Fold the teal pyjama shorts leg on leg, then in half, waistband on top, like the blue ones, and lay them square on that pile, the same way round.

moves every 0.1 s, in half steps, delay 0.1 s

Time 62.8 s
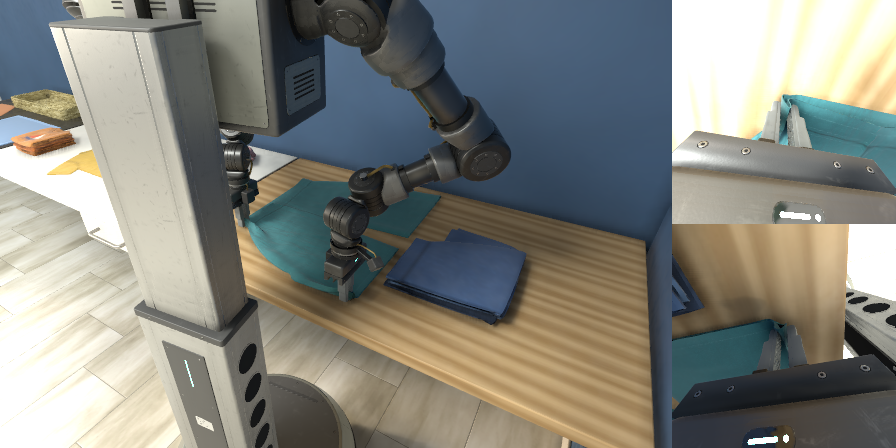C532 R503665429500600500447500415011e569577439 L428664512500600500554500584011e389559548

R502502500498500500497
L500504502500500500496
L500504502500500500504
L500506500500498500504
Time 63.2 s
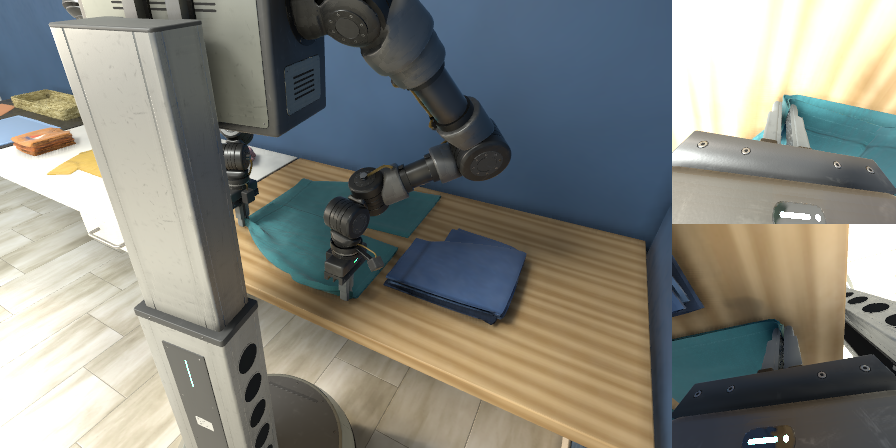C532 R503665429499600500447500415003e569577439 L428664512500600500554500584007e389559548

R502502500500500498497
hold
L500508500500500500504
R502502500500500500504
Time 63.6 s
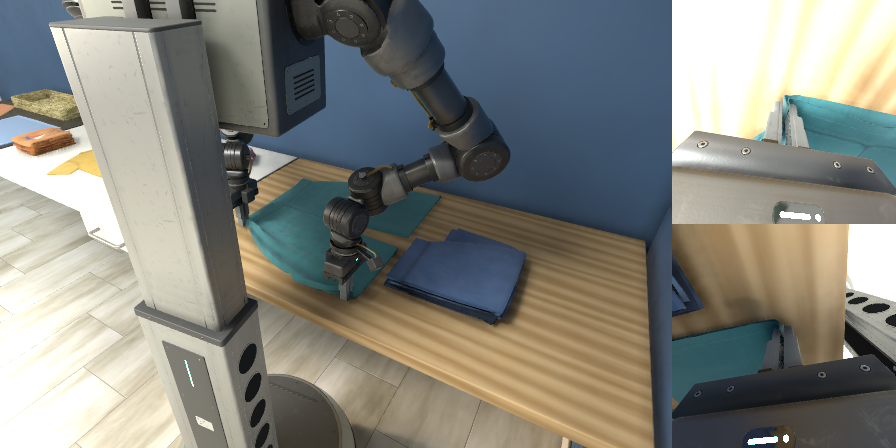C532 R503665429500600500447500415003e568577439 L428664512500600500553500585006e389559548

L500508500
hold
hold
hold
R502492500498500500500 L500502500
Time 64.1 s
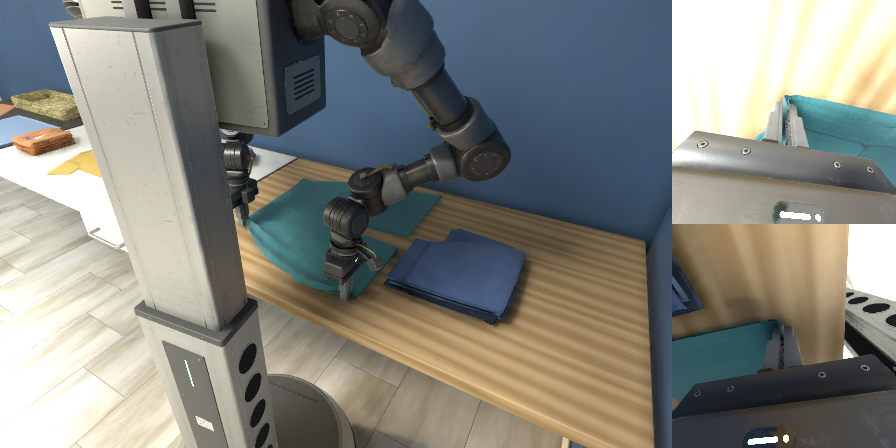C532 R503665429500600500447500415003e569577439 L428664512500600500553500585006e389559548

R502480502 L500494502
R506464508496500502500 L502484504498500500504
R509450514494500502500 L502474508500500500504
R513440519492500502500e499474558 L504464510
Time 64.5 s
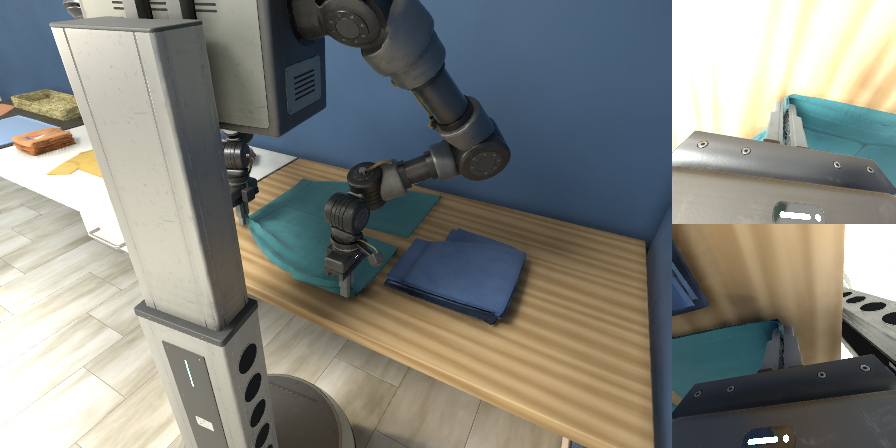C532 R503661430499600499447499415003e569576440 L428662512500600500553500585004e389559548

R517434525492500502500e499464570 L505460512
R522432531492500502500e508448578 L509460514
R524434533492500504500e512430582 L511462517
R524434535492500504500 L511462519
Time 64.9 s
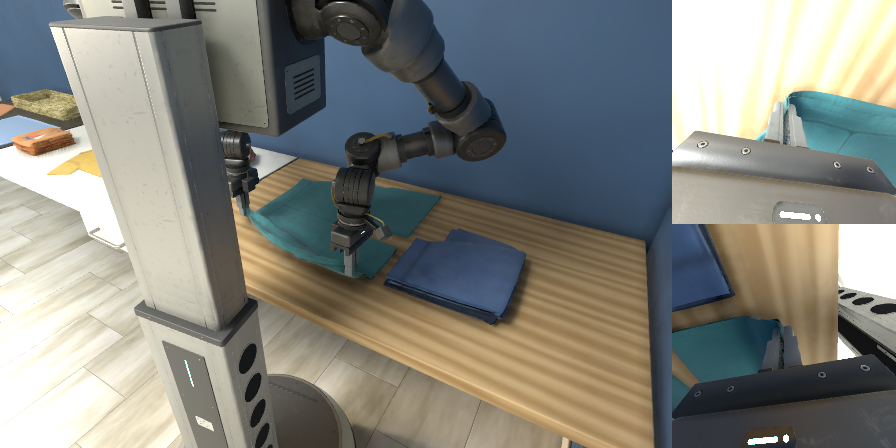C532 R506648435496600495447494416003e570569452 L429655514500600500553500585004e389554551

R524434537492500502500 L511464519
R524436539494500502500e520424547 L511466519
R524438541496500502500e522412547 L513466521
R526440543496500502500e526408535 L515466523
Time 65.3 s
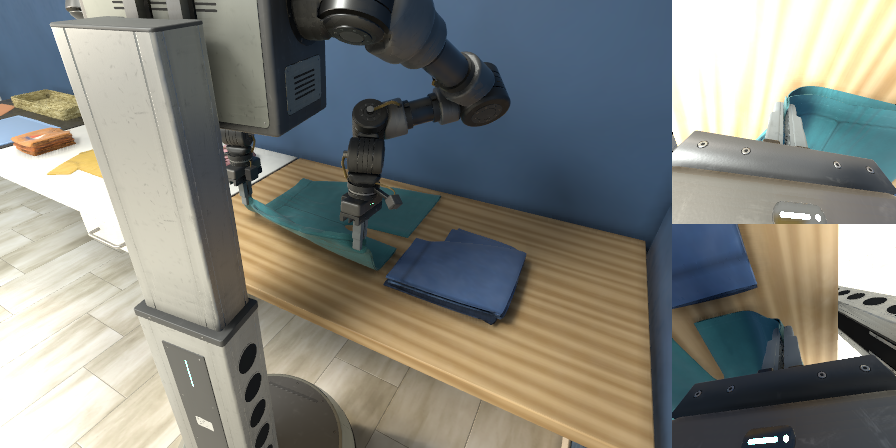C532 R511636442494599491447489416003e573555464 L431648518500600500553500585004e390548554

R528440545e529412521 L517468525
R530444547e530420507 L517470527
R530446549 L517472527
R533450552 L517472529
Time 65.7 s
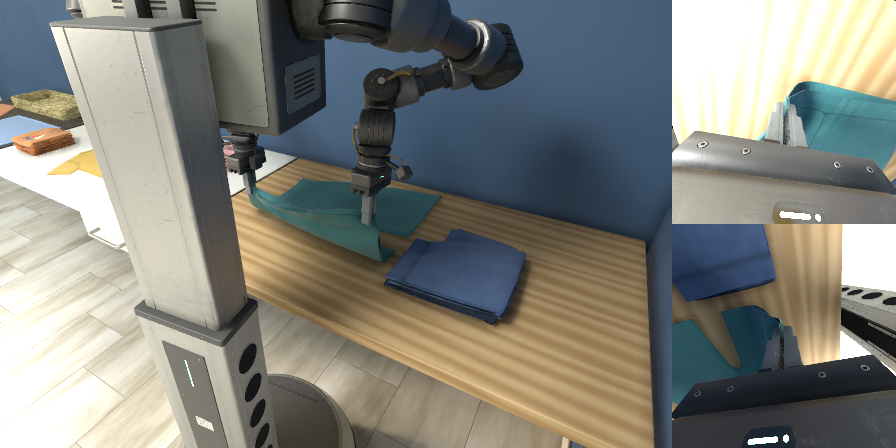C532 R517624451493599489447487416003e579538468 L435642523500600500553500585004e392543556

R535452554502500498500 L518474531e513466511
R537456558504500498500 L520474533e512468509
R537460560504500498500 L522478535
R539464560504500498500 L524482535
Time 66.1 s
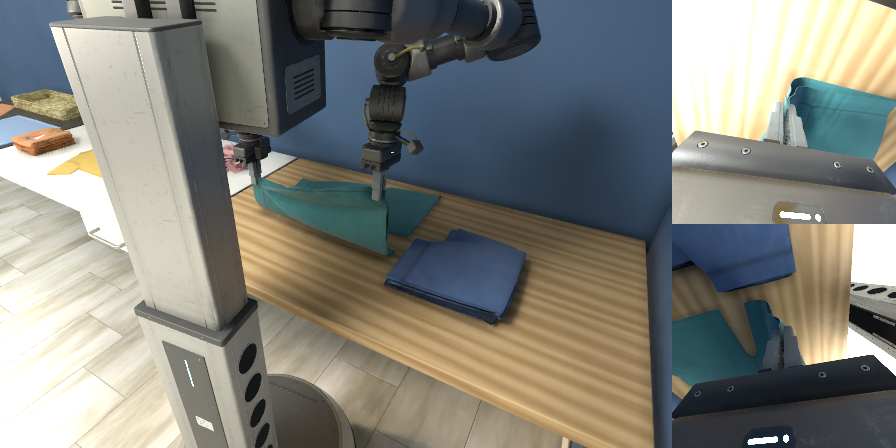C532 R523615461494599490447488416003e584524467 L438637529500600500553500585004e394536558

R539468564506500496500 L524484539
R541472566508500494500 L524486539
R541476568510500494500 L524486541
R543482568510500494500 L526490541
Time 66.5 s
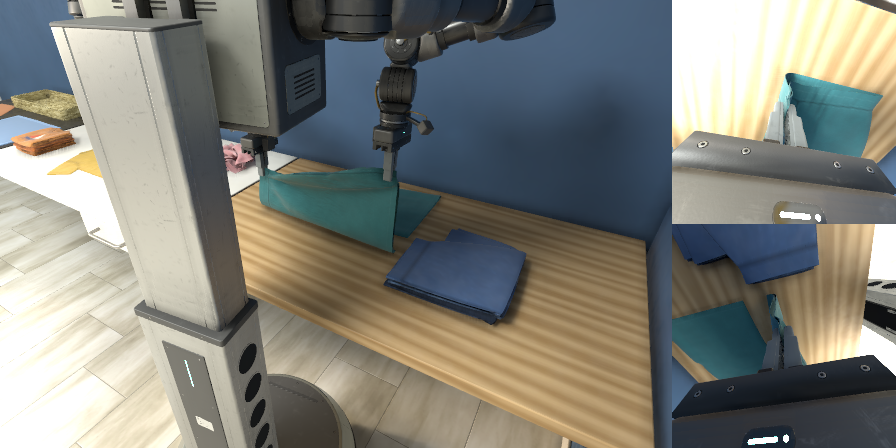C532 R531608473496600494447492416003e587515464 L443633536500600500553500585004e395533559

R543486568510500494500e506476494 L526492541
R545494570508500494500e504480498 L526496541
R545500568508500496500e500488500 L524500539e508494502
R543506568508500496500 L524504539e520492499
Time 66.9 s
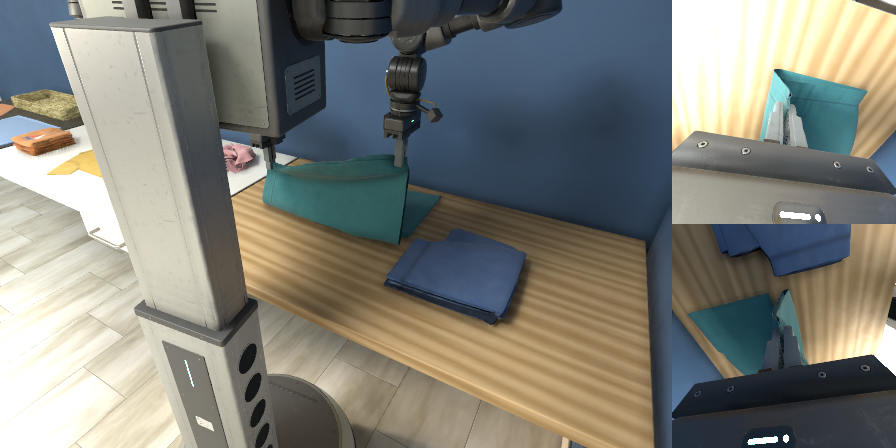C532 R539605487500600499446499416003e588511463 L448632544500600500553500585004e398531559

R543510568508500496500 L524506539
R543516568506500496500 L524508537
R543520568506500496500 L522510537
R541522566508500496500 L522510537
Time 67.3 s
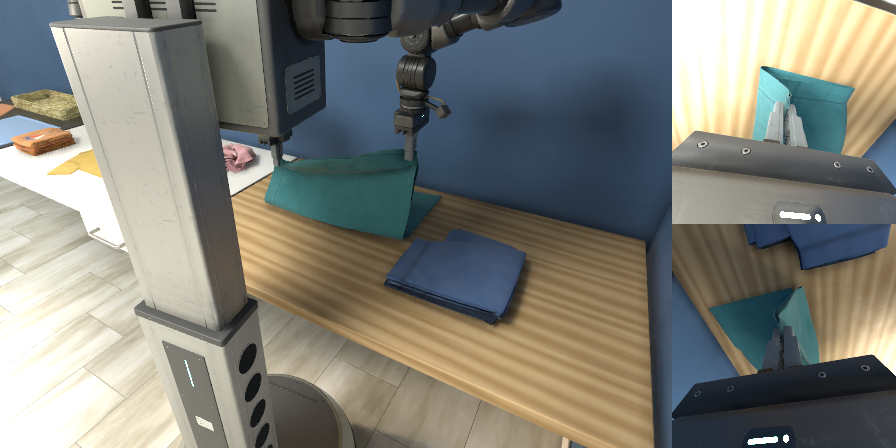C532 R548607500502600503447504416003e588511463 L453633551500600500553500585004e402530559

R541526564508500496500 L522512537500500500500
R539532562508500496500 L522516533
R537536558506500494500 L522520531
R535540552506500496500 L517522529
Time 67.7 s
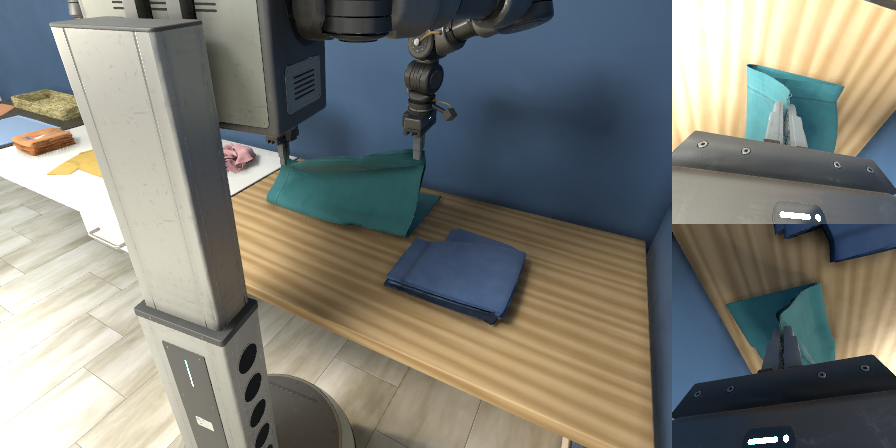C532 R556612513504600508447509416003e586514466 L457635558500600500553500585004e407532558

R528536547506500496500 L515520525
R522528535 L509516520
R513520523504500498500 L507510512
R508510510 L502504506
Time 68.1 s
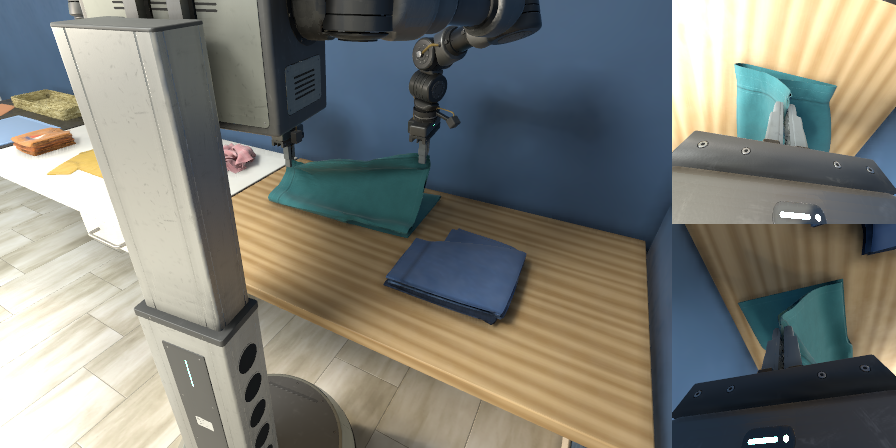C532 R561620522507599511447512416003e583519469 L460639563500600500553500585004e411534556

R504504502502500498500
L500500500
hold
hold
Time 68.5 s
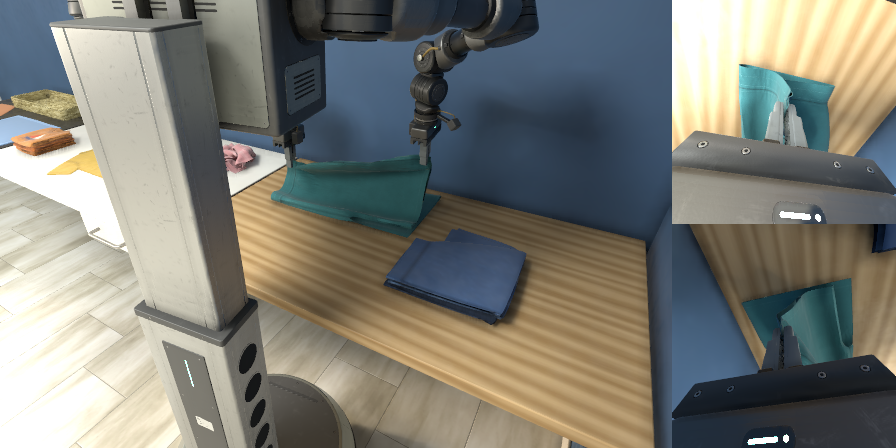C532 R562621523507599512447514416003e583520470 L461640564500600500553500585004e412535556

hold
hold
R496494492 L498496496
R489488484498500500500 L496494492
R483480473496500502500 L491490488
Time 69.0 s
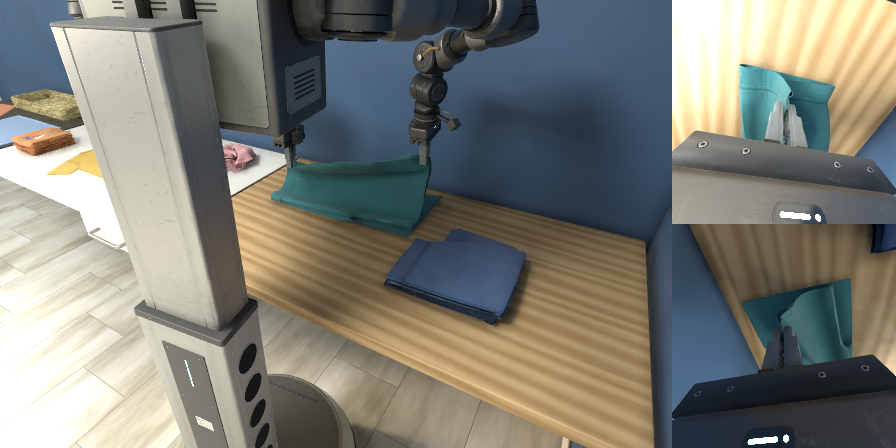C532 R562621523507599512447514416003e583520470 L461640564500600500553500585004e412535556

R478474465 L489488484
R472470455494500504500 L487486483
R468466450494500504500 L487486479
R465466446494500504500 L485486477
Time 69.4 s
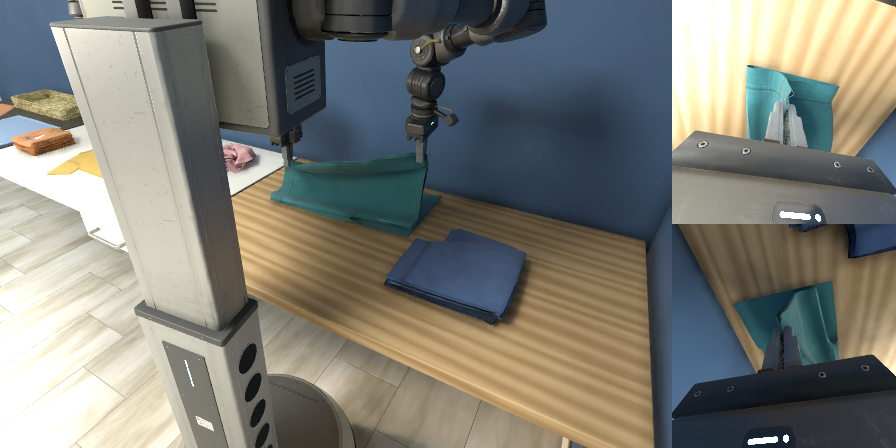C532 R557616516505599509447510416003e585518467 L459638561500600500553500585004e409534557

R465468444494500502500 L485486477
R465470442492500502500 L485486477
R463472442492500504500 L485488477
R463474442494500504500 L483490475e486490505
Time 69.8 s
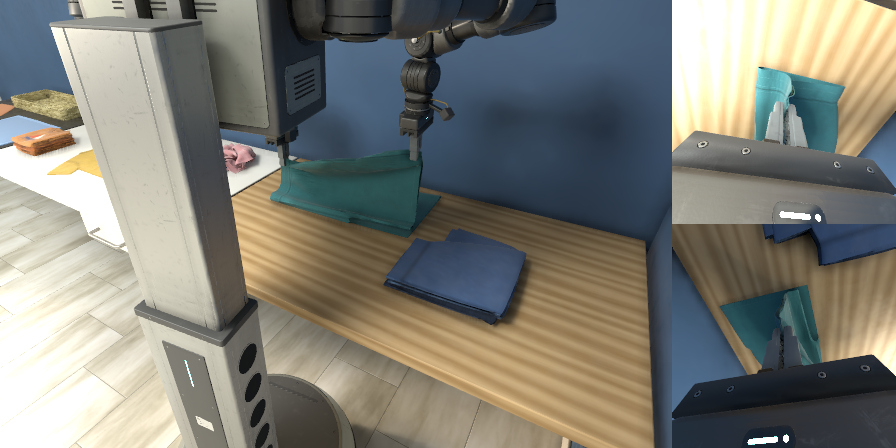C532 R551610505504600505447506416003e587515464 L456635557500600500553500585004e405532558

R465476444494500504500 L485490473
R467478448494500502500e502486498 L485490475
R470482453494500502500e502484500 L487492479
R476486463496500502500e500480502 L489496484
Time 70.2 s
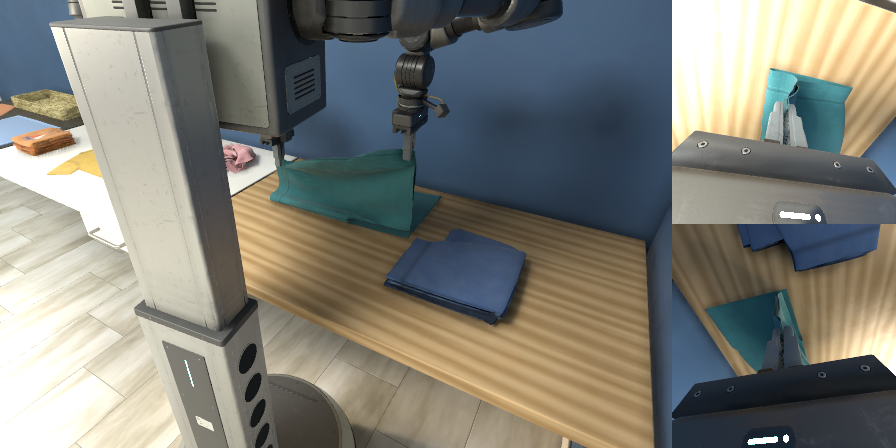C532 R544605494501600502446502416003e589512462 L453633552500600500553500585004e402531559

R483490475e498482504 L492498490
R491496486
R498498494 L498498498
R500500498498500500500
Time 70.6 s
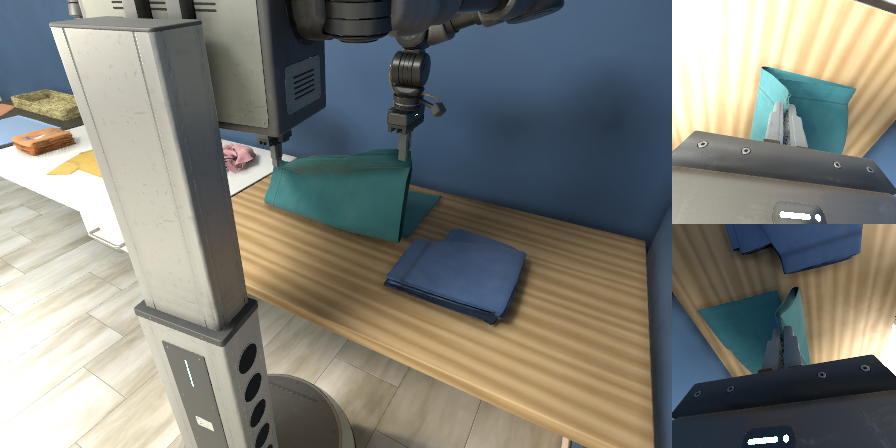C532 R541604490500600501446501416003e588509462 L451633550500600500553500585004e401531559

hold
hold
hold
hold
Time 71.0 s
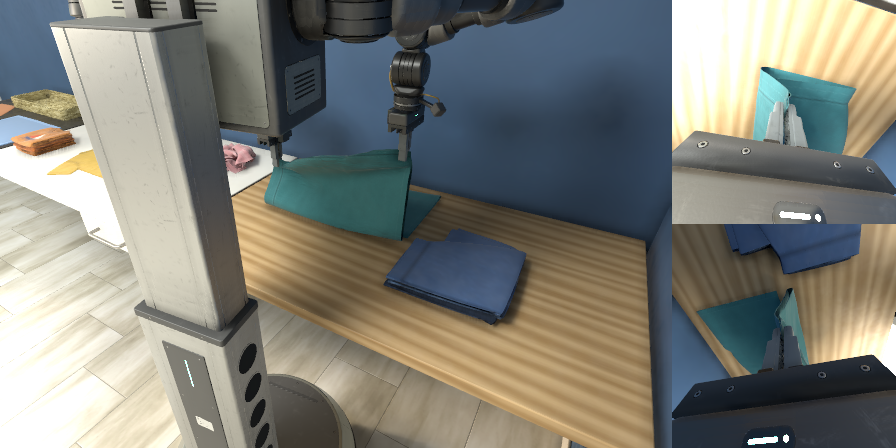C532 R541604490500600500446500416003e588509463 L452633550500600500553500585004e401531559

R504500506 L502500502
R511502514 L504500506
R517504525 L506502510
R522508533 L509504514
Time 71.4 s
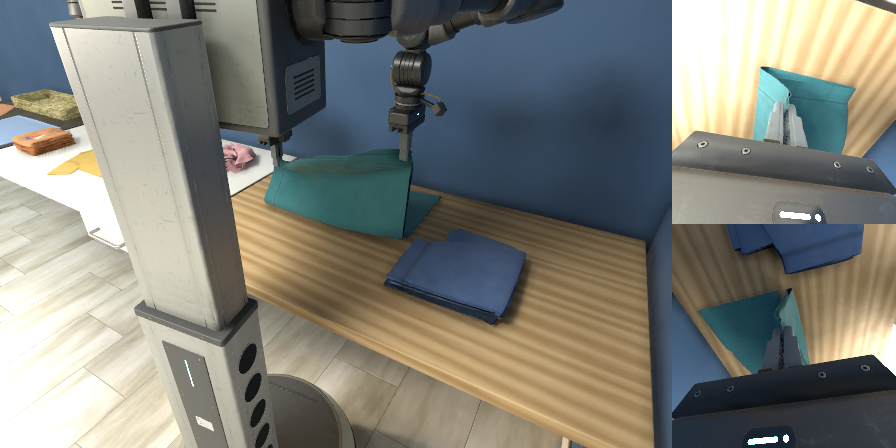C532 R542604491500600500446500416003e588509463 L452633550500600500553500585004e401531559

R524516539502500500500 L511506517
R526524543504500498500 L513508521
R526532541 L513512521
R526538539504500496500 L511514519
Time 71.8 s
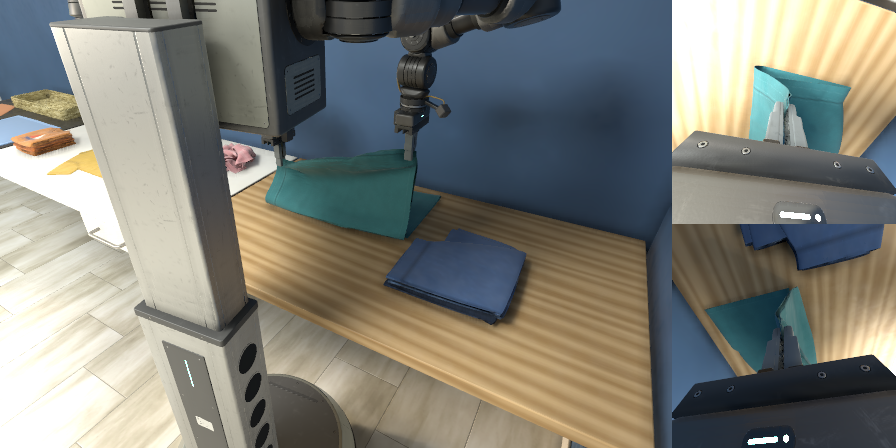C532 R547607499501600501446501416003e588511463 L454634554500600500553500585004e403531558

R524542537506500496500 L511514519
R524542539508500496500 L511514519
R524540537 L511514517
R526540539506500498500e490522510 L511514517
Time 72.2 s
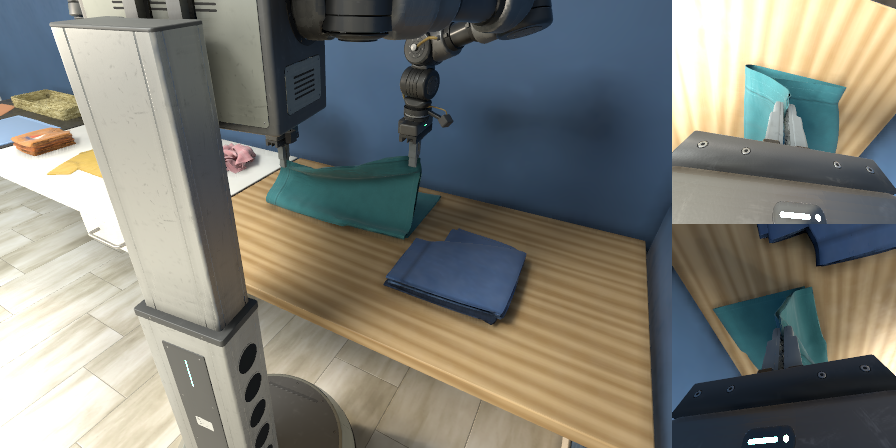C532 R552616507503600504446505416003e586516465 L457637558500600500553500585004e406533557

R524540537506500496500e489516515 L511514517
R524540539506500496500e487522515 L511516517
R522540537506500496500e487528513 L509516516
R524540537506500498500e487526513 L509516516
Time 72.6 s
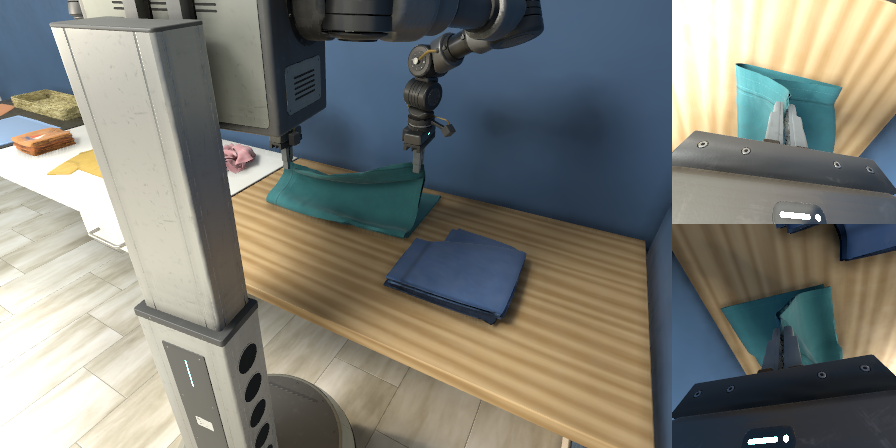C532 R556624514505600507447508416003e584520468 L459640561500600500553500585004e409535556

R522542535506500498500 L509518514
R524542535504500498500 L509518514
R522538531504500496500 L509516514
R517534529 L507514512
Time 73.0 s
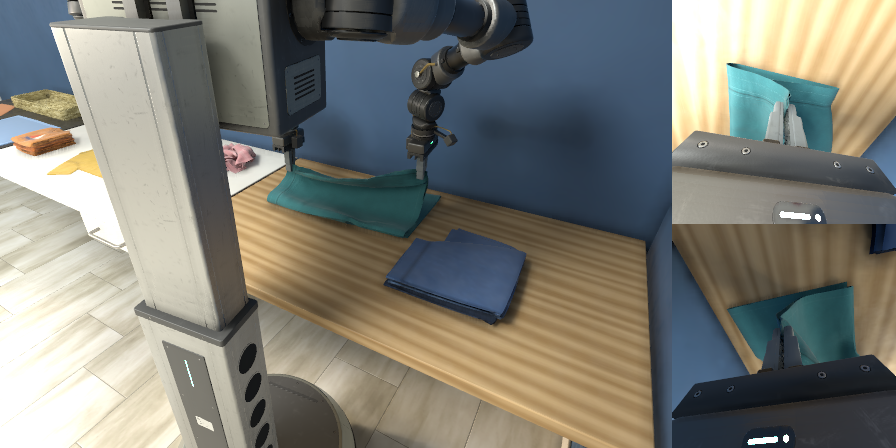C532 R561632521506599510447511416003e581526470 L460644564500600500553500585004e412537555

R513526521504500498500 L504512510
R509518516 L502508506
hold
hold
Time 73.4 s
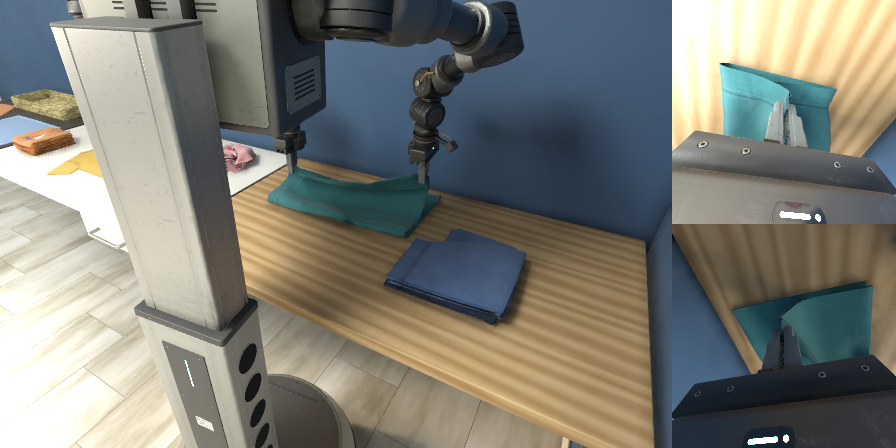C532 R563637525507599511447513416003e578530473 L461646566500600500553500585004e414539554

hold
R500500500
hold
hold
L498498502
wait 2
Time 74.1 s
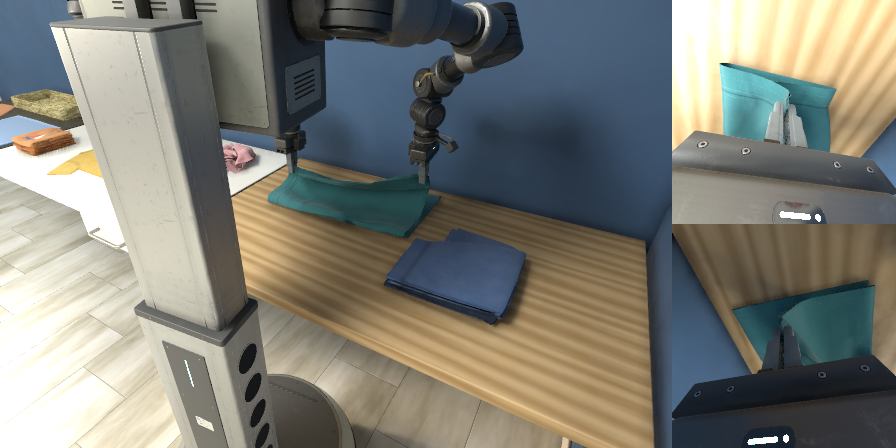C532 R563637525507599511447513416003e578530473 L461646566500600500553500585004e414539554

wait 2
L500500500
R500500502
R504504504 L502502502
R506510510 L502506506
R513518515498500500500 L504510510
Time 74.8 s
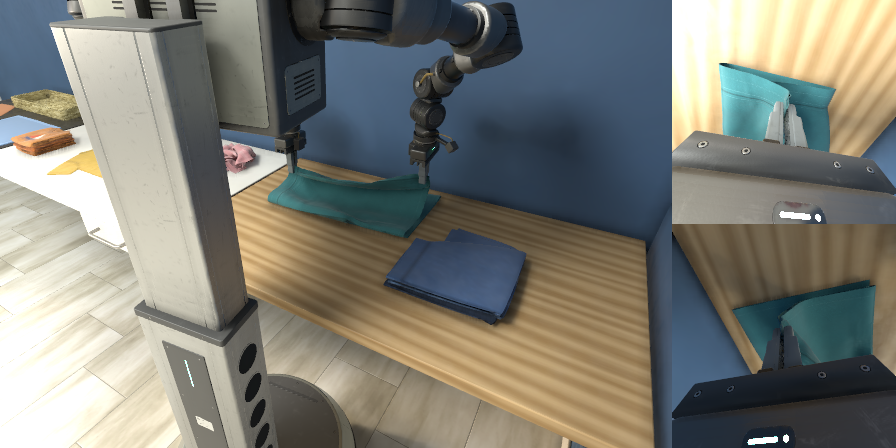C532 R564637526507599511447513416003e578530473 L462646566500600500553500585004e414539554

R515524521496500500500 L507512512
R519528527496500502500 L509514514
R521530529496500502500 L507518516
R521532529496500502500 L507518516
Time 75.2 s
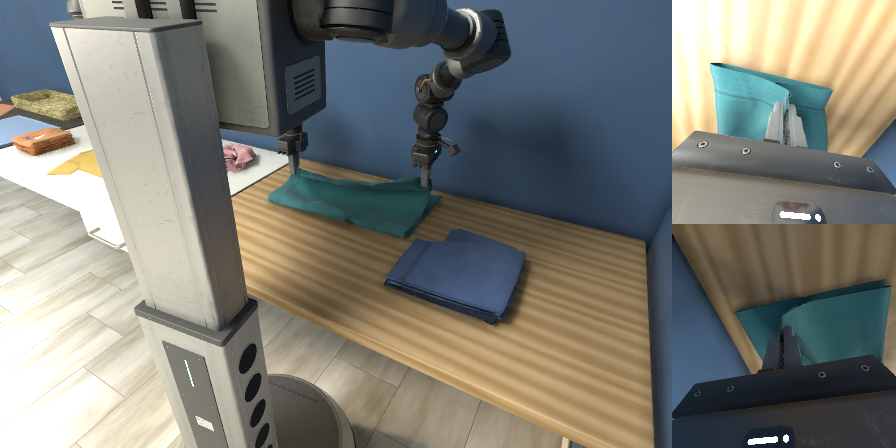C532 R567642530506599509447511416003e574534476 L463648569500600500553500585004e417541552

R519534527496500502500 L509520514
R521536529496500502500 L509520516
R521538527 L507522514
R521538527 L505524516
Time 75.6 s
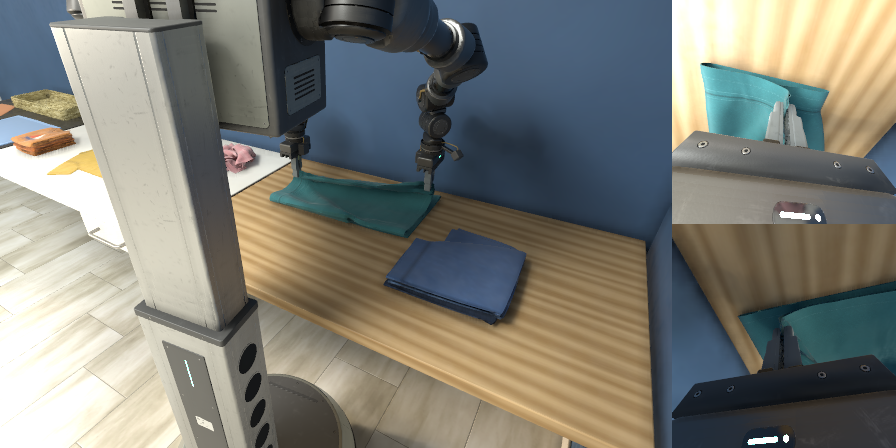C532 R571649536503600506447507416003e565540482 L465652571500600500553500585004e422544549

R519538523 L507524514
R519538519500502498500e397568527 L507522514
R517528517e402570513 L504518510
R511516517502500498500e434552501 L502514508
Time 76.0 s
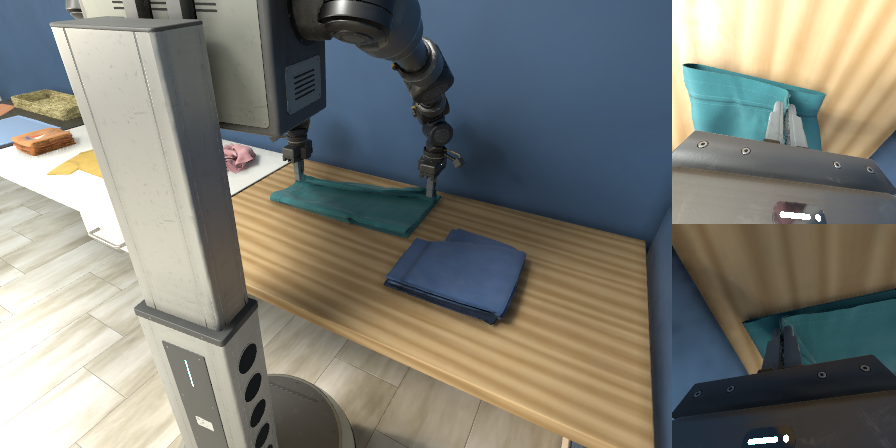C532 R574657539503600505446506416003e549551488 L466657574500600500553500585004e427549544

R505508512e470532493 L500508506
R504506504e492516494
hold
L498500500
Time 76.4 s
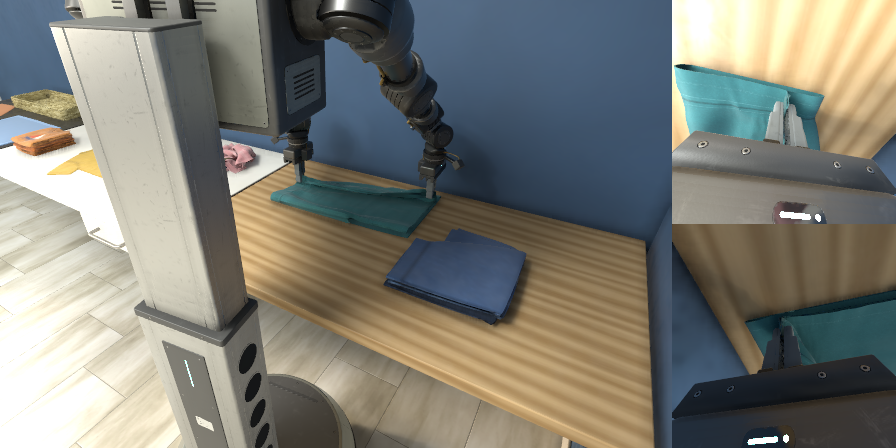C532 R575659542503600506447507416003e540559487 L467659575500600500553500585004e430551541

hold
hold
hold
hold
R506502504502500498540 L500500504502500500539
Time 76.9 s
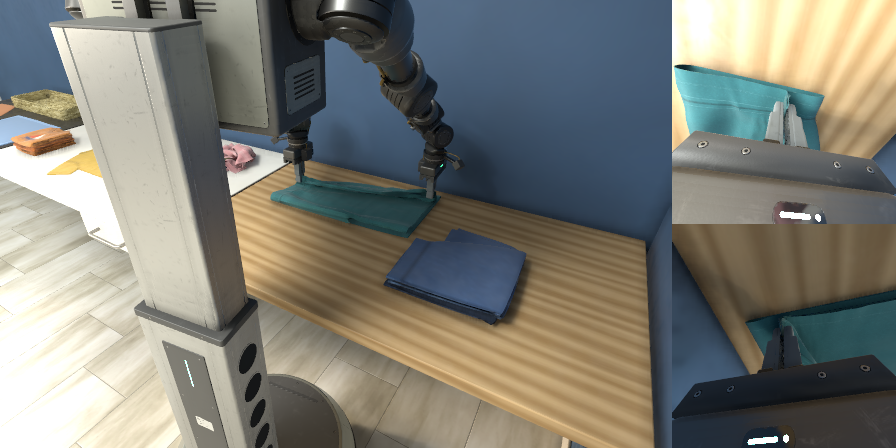C532 R575659542503600506447507416003e540559487 L467659575500600500553500585004e430551542

R510502508506500496540e510494500 L502502508504500498500
R512504509510500492540e520486501 L507502514506500496500
R515502513512500491540e528478501 L509500518508500496500
R509502518514500491540e528482497 L513500517510500496500
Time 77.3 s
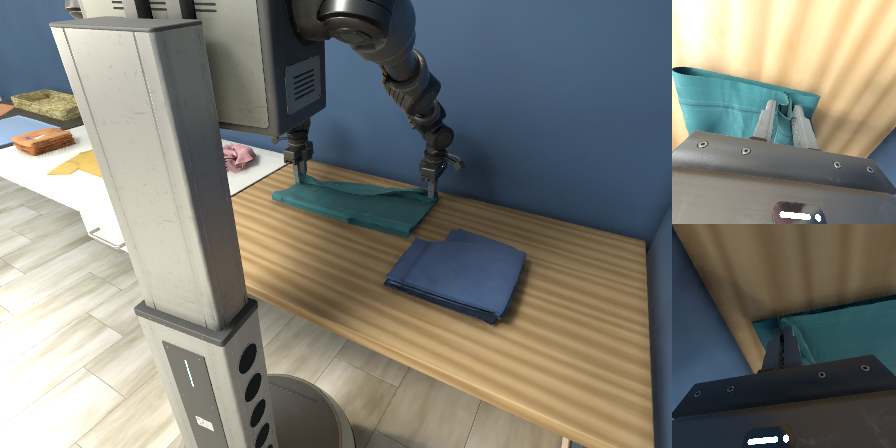C532 R576659543506599511447512416003e542558487 L467659576502600502553497585030e430551542

R511500517514500491540e528486493 L513500517510500496500
R509500516516500489535e532492490 L513502517508500494500
R511500516514500489500e533490486 L511500519508500494500
R509498514512500491500e527492489 L509500516508500496500
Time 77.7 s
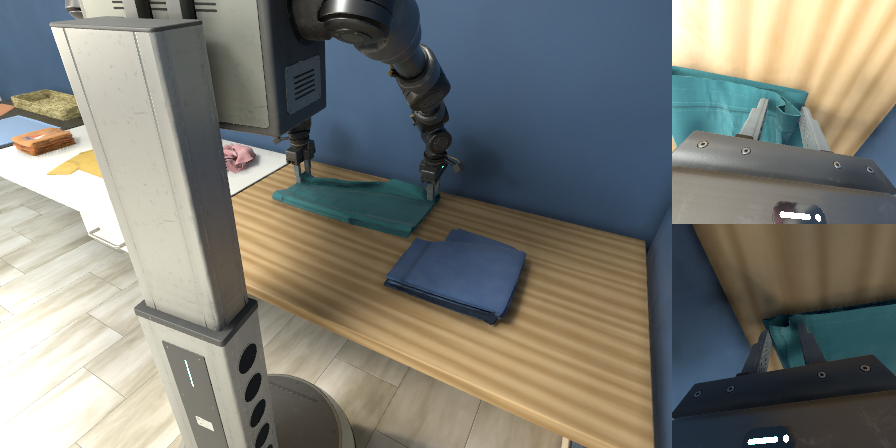C532 R578659546513597520448523418043e547555486 L470659580505600508553490584043e429551542

R505498512510500496500e522496493 L508500510506500496500
R504498506506500498500e512498493 L504500506504500498500
Re504500498
R500500500
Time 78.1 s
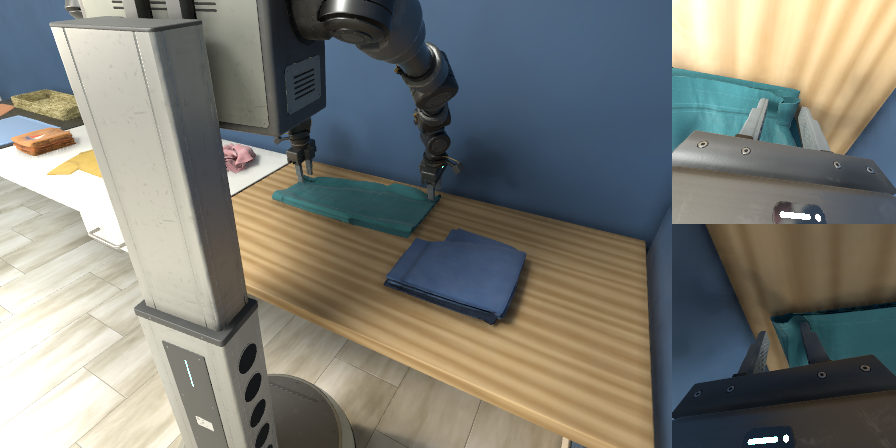C532 R579659548516596525449529419044e552554484 L471659582507599512553486584043e429552542

hold
hold
R498488498500500500516 L500488498500500500516
R498474496 L498474494
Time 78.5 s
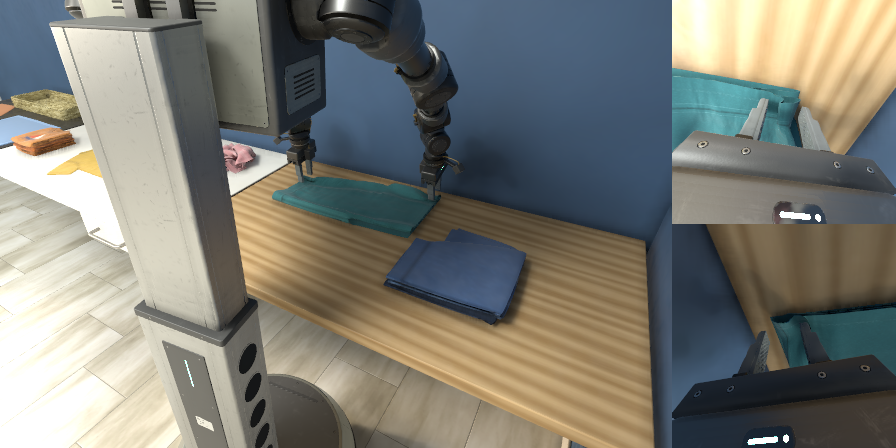C532 R579659548516596525449529419044e552554484 L471659582507599512553486584043e429552542

R498452490 L496454494
R491440484500498500500 L496446494
R487436483498492500500 L498442498500506500500
R481444483496484500500 L500450498500512502500
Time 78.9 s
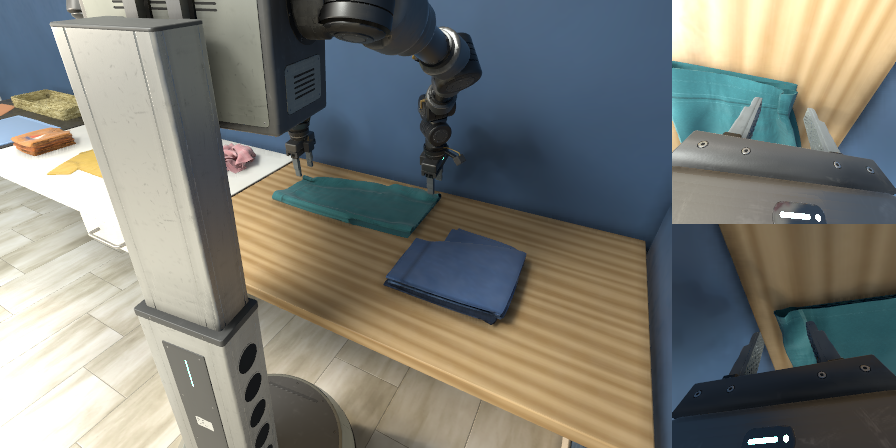C532 R578650546516596525450530419060e563545482 L470651581507599512553486584059e423545548

R475456485492476498500 L502460502502518502500
R469464489490468496500 L502470504502522502500e501468514
R459468490490466496500 L504476506502524502500
R449466490490464496500e501458516 L504476506502526504500
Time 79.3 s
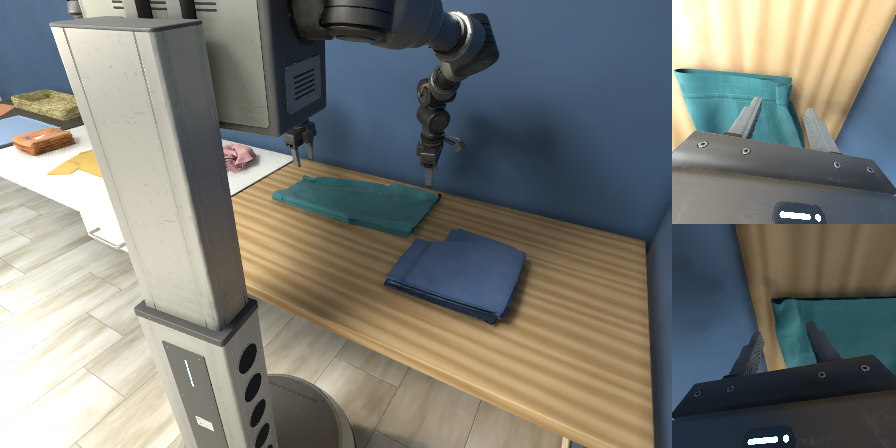C532 R573641544513596523465526410060e569536480 L471643581508599512563486576059e420538552

R439466489490464496500 L506472506502526504500
R433466491490464498500 L506472506502526502500
R427466489490466498500e494476510 L506472510502524502500
R423466490490466496500e489482515 L504474510502524504500
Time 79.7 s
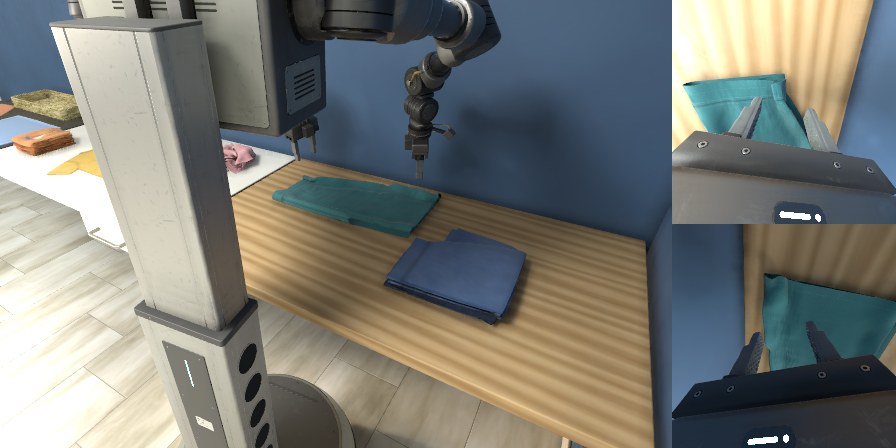C532 R562635542510598519488520403060e569528483 L472638583508599513576486564059e421533553

R419470490490464496500e481480521 L508474510502524504500
R417474490490464496500 L508476510502526502500
R417476490490464496500 L506478510502526502500
R417480488490466496500 L506480508502524502500
